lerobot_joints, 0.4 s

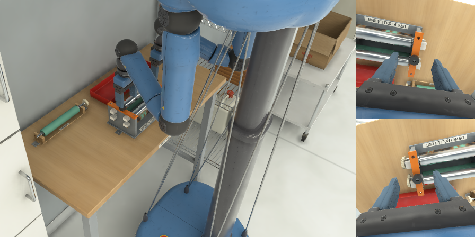R joints -22 -10 122 0 -112 22, 341 -112 998, 0 0 -100, 1 100 0, 70. L joints -22 -10 121 0 -112 22, 343 109 998, 0 0 -100, 0 100 0, 70. Torso joints 838. Base. Camera -388 1014 1992, 35 -64 -68, -83 -55 9
{"right_j1.pos": -21.7, "right_j2.pos": -10.2, "right_j3.pos": 121.8, "right_j4.pos": 0.0, "right_j5.pos": -111.5, "right_j6.pos": 22.2, "right_grip.pos": 74, "left_j1.pos": -22.1, "left_j2.pos": -9.7, "left_j3.pos": 121.3, "left_j4.pos": 0.1, "left_j5.pos": -111.7, "left_j6.pos": 22.1, "left_grip.pos": 74, "t1.pos": 838.3, "forward.pos": 0.0, "left.pos": 0.0, "turn_left.pos": 0.0}

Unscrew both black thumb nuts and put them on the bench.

{"right_j1.pos": -20.8, "right_j2.pos": -9.0, "right_j3.pos": 119.6, "right_j4.pos": 0.0, "right_j5.pos": -110.4, "right_j6.pos": 29.9, "right_grip.pos": 37, "left_j1.pos": -21.8, "left_j2.pos": -8.8, "left_j3.pos": 119.8, "left_j4.pos": 0.0, "left_j5.pos": -111.0, "left_j6.pos": -0.5, "left_grip.pos": 37, "t1.pos": 838.3, "forward.pos": -0.1, "left.pos": -0.1, "turn_left.pos": 0.0}
